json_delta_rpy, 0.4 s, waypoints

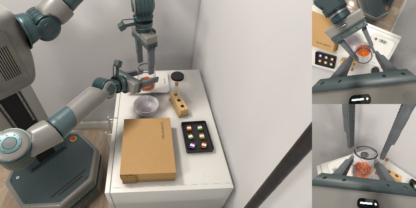R 424 487 142, -4 94 -35, 100 5 0, 80. L 422 474 205, 0 0 -100, -96 29 0, 88. Camera 988 -70 765, -48 51 -71, 74 68 0

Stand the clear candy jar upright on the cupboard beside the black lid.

{"right": {"position": {"x": -0.1, "y": 0.0, "z": 0.3}, "rotation": {"roll": 0.1, "pitch": 0.0, "yaw": 0.0}, "grip": 0.55}, "left": {"position": {"x": 0.2, "y": 0.1, "z": -1.4}, "rotation": {"roll": -0.1, "pitch": -0.1, "yaw": 0.0}, "grip": 0.38}}
